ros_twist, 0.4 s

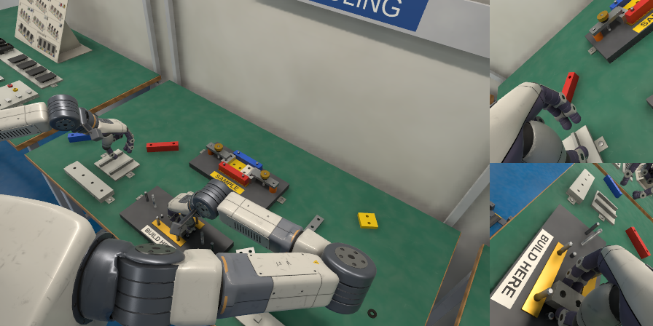R 388 -159 41, 1 1 -100, 52 85 2, 24, tips 15 28 124, 24 66 125, 7 66 125, -10 42 56, -22 42 51. L 568 79 122, 0 -1 -100, -84 54 -1, 29, tips 15 -25 124, 24 -69 126, 7 -69 125, -10 -40 66, -22 -39 59. Base. Camera -131 -368 832, 71 6 -70, 13 -99 4

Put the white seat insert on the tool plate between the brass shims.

right_twist: {linear: {x: 0.000, y: 0.000, z: 0.040}, angular: {x: 0.00, y: 0.00, z: 0.00}}
right_gripper: {position: 0.035}
right_thumb: {thumb_x: -0.001, thumb_y: -0.026, thumb_z: 0.003}
right_index: {index_x: 0.001, index_y: 0.021, index_z: 0.002}
right_middle: {middle_x: 0.000, middle_y: 0.021, middle_z: 0.002}
right_ring: {ring_x: 0.000, ring_y: 0.000, ring_z: 0.000}
right_little: {little_x: 0.000, little_y: 0.000, little_z: 0.000}
left_twist: {linear: {x: 0.000, y: 0.000, z: 0.000}, angular: {x: 0.00, y: 0.00, z: 0.00}}
left_gripper: {position: 0.029}
left_thumb: {thumb_x: 0.000, thumb_y: 0.000, thumb_z: 0.000}
left_index: {index_x: 0.000, index_y: 0.000, index_z: 0.000}
left_middle: {middle_x: 0.000, middle_y: 0.000, middle_z: 0.000}
left_ring: {ring_x: 0.000, ring_y: 0.000, ring_z: 0.000}
left_little: {little_x: 0.000, little_y: 0.000, little_z: 0.000}
cmd_vel: {linear: {x: 0.000, y: 0.000}, angular: {z: 0.000}}
